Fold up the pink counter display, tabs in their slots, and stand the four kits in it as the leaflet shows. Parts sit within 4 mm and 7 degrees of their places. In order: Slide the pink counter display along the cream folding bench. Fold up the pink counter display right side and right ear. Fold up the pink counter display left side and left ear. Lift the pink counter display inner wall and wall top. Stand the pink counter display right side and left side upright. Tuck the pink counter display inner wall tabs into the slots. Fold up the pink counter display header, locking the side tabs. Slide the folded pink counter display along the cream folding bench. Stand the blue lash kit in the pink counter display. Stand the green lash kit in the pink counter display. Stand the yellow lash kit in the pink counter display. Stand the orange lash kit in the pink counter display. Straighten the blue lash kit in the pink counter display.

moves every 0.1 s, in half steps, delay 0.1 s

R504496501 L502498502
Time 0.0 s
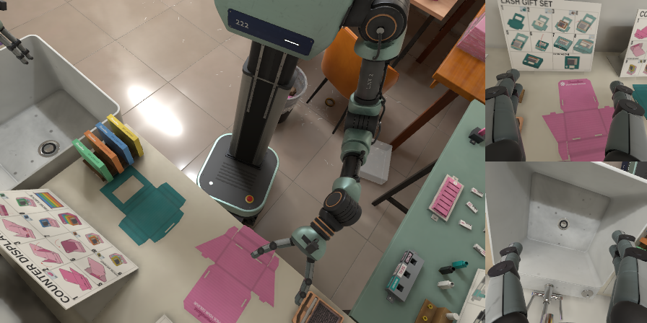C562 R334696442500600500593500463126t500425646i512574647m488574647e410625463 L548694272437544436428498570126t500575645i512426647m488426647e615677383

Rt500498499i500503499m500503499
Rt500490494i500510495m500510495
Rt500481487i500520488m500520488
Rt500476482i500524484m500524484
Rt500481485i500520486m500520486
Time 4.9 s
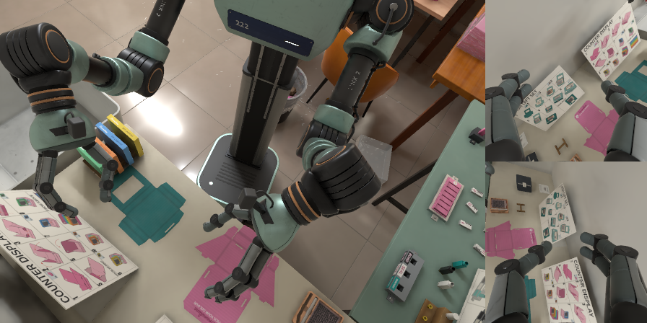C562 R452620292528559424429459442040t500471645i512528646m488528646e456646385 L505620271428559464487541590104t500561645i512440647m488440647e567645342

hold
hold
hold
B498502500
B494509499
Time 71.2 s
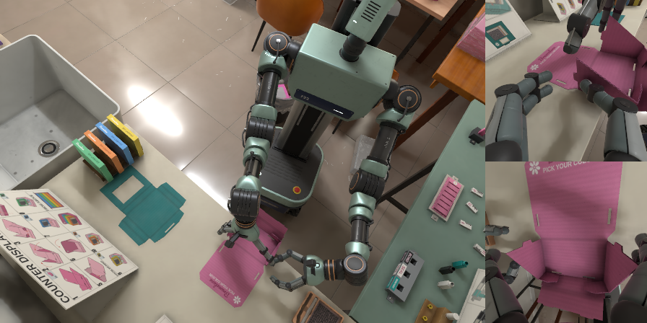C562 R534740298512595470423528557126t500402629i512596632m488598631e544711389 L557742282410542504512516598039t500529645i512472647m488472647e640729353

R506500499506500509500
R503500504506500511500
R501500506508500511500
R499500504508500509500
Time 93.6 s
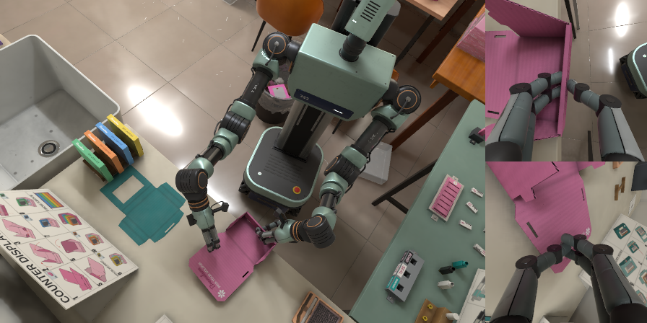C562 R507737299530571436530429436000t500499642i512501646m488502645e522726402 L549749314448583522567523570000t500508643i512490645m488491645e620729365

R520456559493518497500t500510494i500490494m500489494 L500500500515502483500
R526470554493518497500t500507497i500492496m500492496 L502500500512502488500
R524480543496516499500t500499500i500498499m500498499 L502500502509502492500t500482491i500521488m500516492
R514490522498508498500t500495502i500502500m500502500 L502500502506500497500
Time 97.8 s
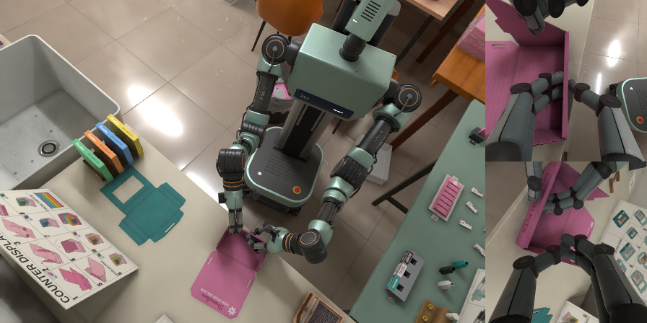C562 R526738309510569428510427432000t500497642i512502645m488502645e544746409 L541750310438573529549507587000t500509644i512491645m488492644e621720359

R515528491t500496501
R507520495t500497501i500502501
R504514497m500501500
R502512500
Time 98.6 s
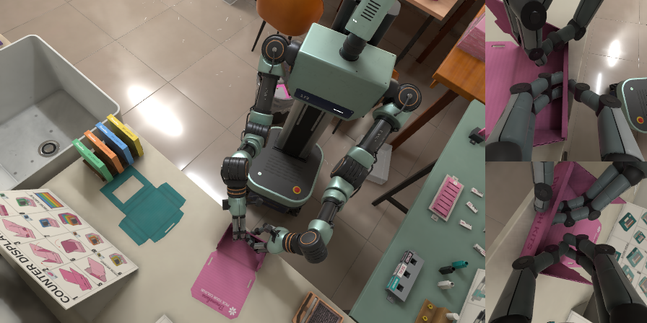C562 R527744308510569428510427432000t500497642i512503646m488503646e547748410 L541750310438574528548507587000t500509644i512490645m488492644e621720358

Rt500495503i500501501m500501501 Li500522487m500511496
hold
Rt500495502
R502516498 Lt500483491i500520489m500509498
R502518498t500496501 Lt500488494i500516491m500505499
R501520496i500499499 Lt500492496i500513493m500502500
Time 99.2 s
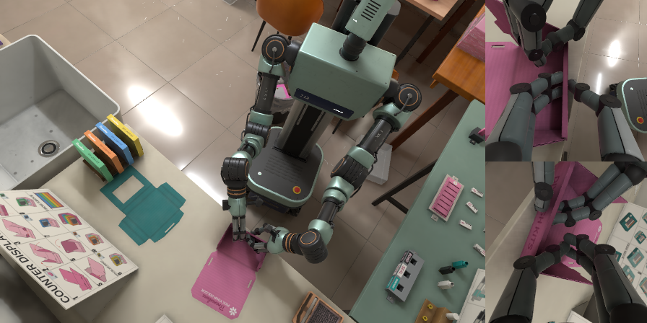C562 R527744308510569428510428432000t500497642i512505647m488505647e547748410 L541750310438573528548507587001t500509644i512490645m488492644e621720358

R503524495m500499499 Lt500494498i500510495m500500501
R503524495t500496502 Lt500496499i500509496m500499502
R503524495500500498500 Lt500497499i500507497m500498502
Lt500498499i500506497
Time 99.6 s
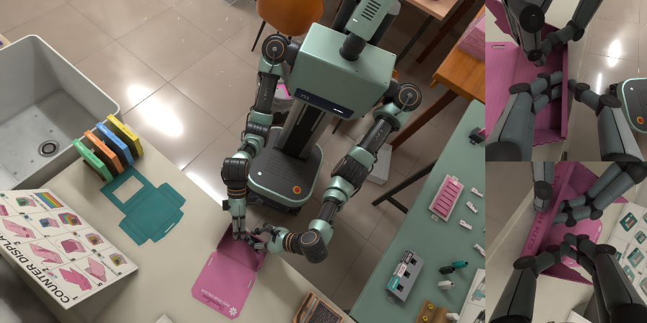C562 R527744307510569428510428432000t500497641i512505646m488505646e547748410 L541750310438573528548507587002t500509645i512489646m488491645e621720358

Ri500498500m500498500 Li500506498
Rt500496502 Lt500499499m500498501
hold
Ri500498499 Li500506498
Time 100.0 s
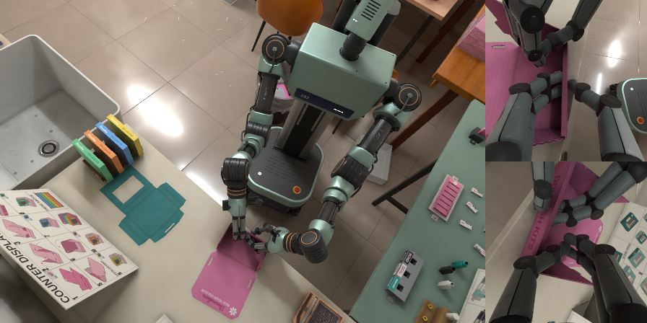C562 R527744307510570429510428431000t500497642i512505647m488505647e547748410 L541750310438573528548507587003t500510645i512488646m488490645e621720358

Rm500498499 Li500505498
Lm500498502
Lt500499500
hold
R503520495m500499499 Lt500497499i500507497m500499501
R499502496t500489503i500507501m500507501 Lt500489495i500513494m500505499
R495478497t500476504i500516501m500516501 Lt500481489i500520490m500512495
R487454504t500472503i500529501m500529501 Lt500478487i500521489m500513494
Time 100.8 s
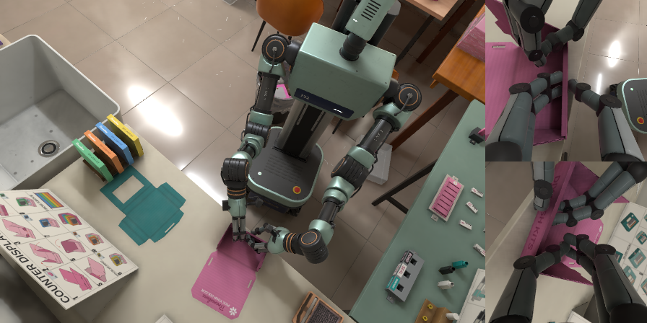C562 R527744307510570429510429431000t500496642i512505647m488505646e547747410 L541750310438573528548507587002t500510645i512489646m488491645e621720358

R476438514t500474501i500525500m500525500 Li500520490m500513495
R458440513494496499500i500519499m500519499 Lt500478488
R438450505491492497500 L503502504500500500500
R425476487487486496500 L501502504496500503500
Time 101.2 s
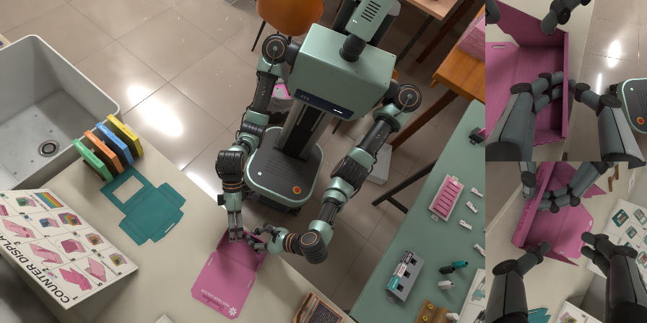C562 R522733309511568428510427433049t500465645i512532647m488532647e539743408 L541750310438573528548507587001t500509644i512490645m488492645e621720358

R421498467481482497500 L503502506491500506500
R429516455483484497500 L503502508487500506500
R447528452489490498500 L503502508483500509500
R465538449494496499500 L505502507481502509500
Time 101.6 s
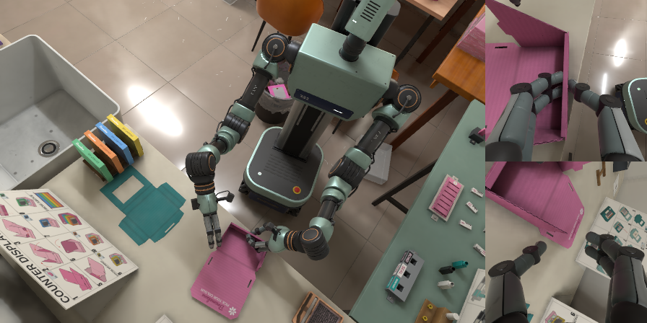C562 R505732302522560423515420442056t500462645i512536647m488536647e523737409 L541750310435573523547514587001t500509644i512490646m488492645e621726361

R475544448 L505502507483502509500
R483540450 L503502506485500509500
R487532460 L503502506485500509500
R494520479 L503502506487502506500
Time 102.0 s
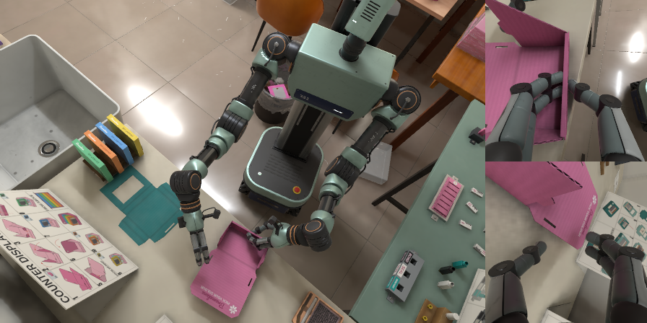C562 R498740291524558422516418445056t500462645i512536647m488536647e520728405 L541750311430570514546528584001t500509644i512490646m488492645e622734367

L503502506489502504500
L503502504
R504498501
hold
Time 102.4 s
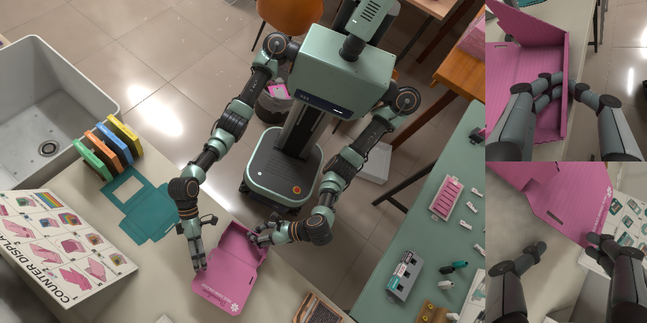C562 R497743288523558422516418445056t500462645i512536647m488536647e520725403 L542750311428569509545537581001t500509644i512490646m488492645e622738370

Li500521489
R504498501500498500500
R513500494500492500500
R526502485500486500500
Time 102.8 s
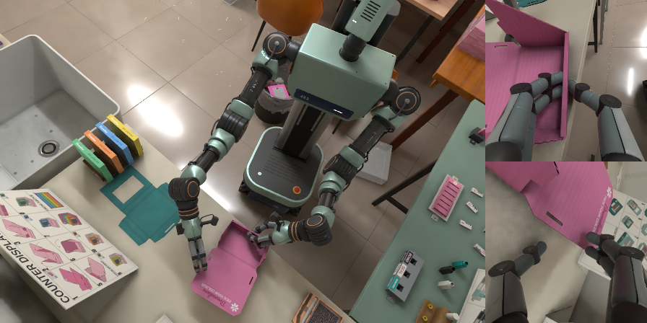C562 R497743288524558422516418445056t500462645i512536647m488536647e520725403 L542750311428569509545537581001t500509644i512490646m488492645e622738370

R534502484500488500500 L502502500506500499500
R536500484498494502500 L502502498513500496500
R534496484499496504500 L500500498517502491500
R530494487499494506500 L499500496520500488500
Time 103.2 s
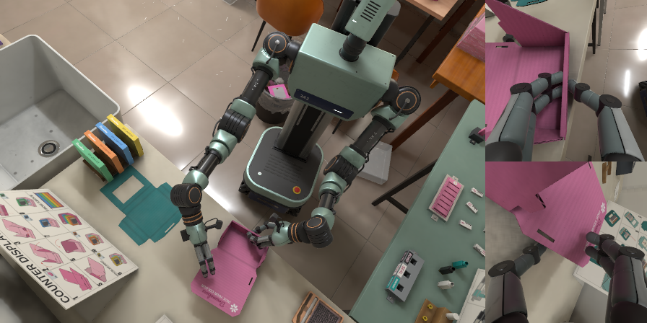C562 R504744284529557424521418447056t500462645i512536647m488536647e522720399 L541750311429569512545532583001t500509644i512490646m488492645e622736368

R521488492498486513500 L499502496522500488500
R514482500497480519500t500501500 L500502498520502488500
R511478506496476523500 L500504498519500491500
R512476508494474525500 L500504500517500491500
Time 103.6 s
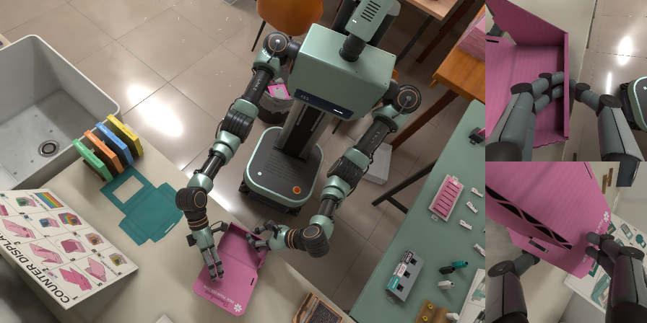C562 R508742282532559426533420450057t500462645i512536647m488536647e524716397 L541750310435572523548516586001t500509645i512491645m488492645e621726362

R512476510494474523500t500502500 L502504502
R513474514494472521500
R513474516494472521500t500503500
R513474516494472523500
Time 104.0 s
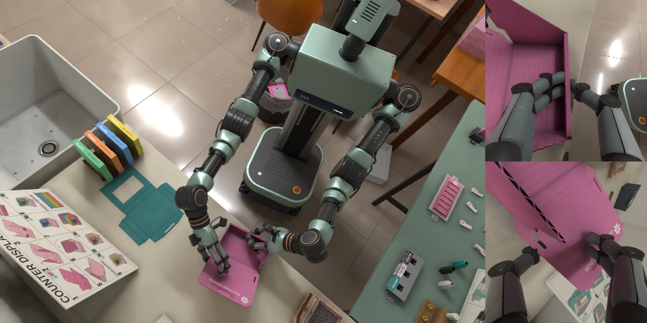C562 R511737284536562430559427466057t500462645i512536647m488536647e523713396 L541750309438573528548508587001t500510645i512492645m488492644e621721359

R515476516496474523500
R515476516496474521500 Lt500477487i500519490m500511496
R514478520494472521500t500503500
R515478526494470521500m500499500
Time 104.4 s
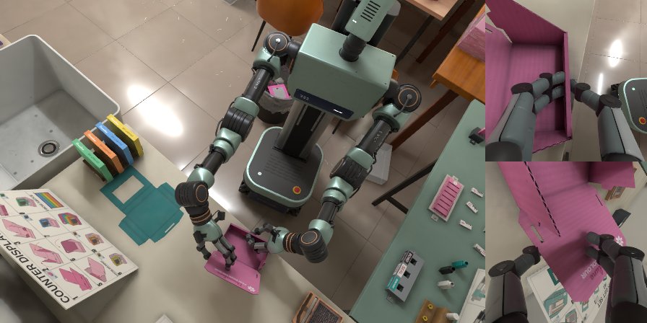C562 R513733287539565435574436480057t500462645i512536647m488537647e524711396 L541750309437573527548509587001t500510645i512492645m488492644e621721359

R515482530493470519500
R518482531493470519500
R516484532495472517500
R516484532495474515500
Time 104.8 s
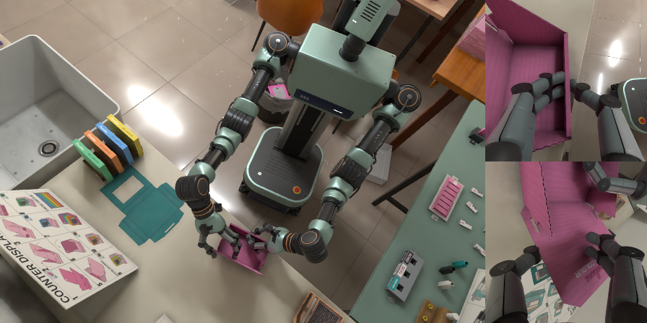C562 R516729292543568440585448502055t500464646i512536647m488536647e523714396 L541750310438573528548508587001t500510645i512492645m488492644e621721359

R515490530494478513500
R513494526496482511500t500501500 L503504504502500500500
R512494524495484509500
R512496524495486509500
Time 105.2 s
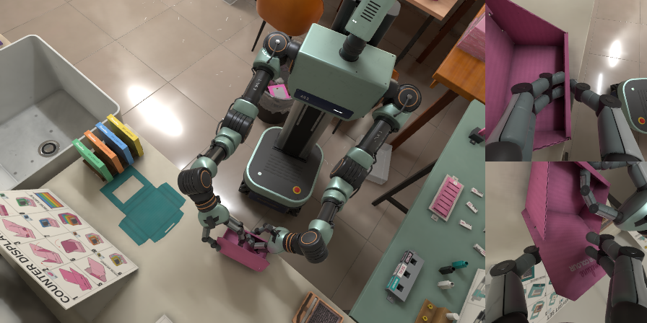C562 R519727299545570445589459520055t500464646i512536647m488536647e524718398 L541750310438573528548508587001t500510645i512492645m488492644e621721359

R512496524495486507500t500501500
R512494520495488507500t500501500
R506498513
R503500504500498502500
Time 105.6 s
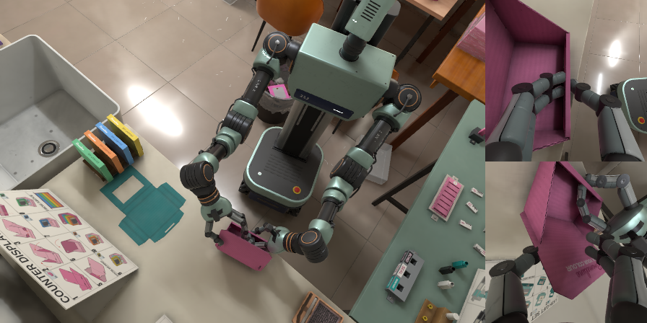C562 R521726304546570446589465530057t500461646i512536647m488536647e524721399 L541750310438573528549508587001t500510645i512493645m488492644e621721359

R496500490
R489500482 Lt500476486m500510497
R476498488t500503499
R460496503t500502499
